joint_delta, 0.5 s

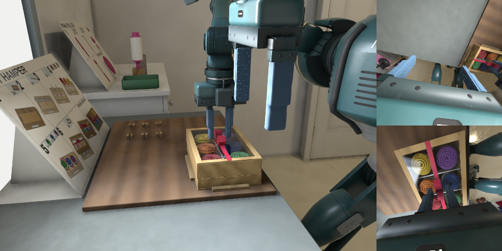R joints 125 29 -120 116 -66 68 -15, 377 -94 100, 0 1 -100, -100 1 0, 30. L joints 124 46 -95 105 118 -103 60, 399 196 254, 0 0 -100, 0 -100 0, 110. Torso joints 244. Base. Camera 527 539 357, -11 -93 -34, -99 13 -3

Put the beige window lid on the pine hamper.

R572492570435613604459540
